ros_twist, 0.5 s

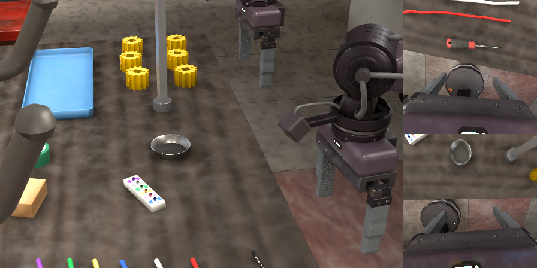R 400 -463 149, 0 0 -100, -5 -100 0, 110. L 442 -31 139, 0 0 -100, 0 -100 0, 110. Camera 816 561 644, -26 -83 -50, -96 29 1

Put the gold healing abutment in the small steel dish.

right_twist: {linear: {x: 0.130, y: 0.074, z: 0.002}, angular: {x: -0.01, y: 0.00, z: -0.68}}
right_gripper: {position: 0.030}
left_twist: {linear: {x: 0.000, y: 0.001, z: 0.019}, angular: {x: 0.00, y: 0.00, z: 0.00}}
left_gripper: {position: 0.110}
